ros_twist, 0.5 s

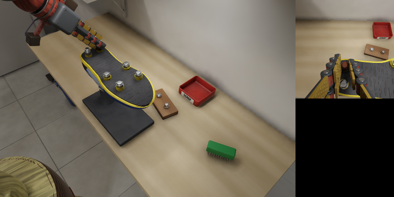R 463 146 246, 58 10 -81, 16 -99 -1, 17. Camera 255 -394 632, 39 54 -75, 81 -59 -1

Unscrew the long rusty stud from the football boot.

twist: {linear: {x: -0.001, y: 0.004, z: 0.000}, angular: {x: 0.00, y: 0.00, z: -0.29}}
gripper: {position: 0.032}
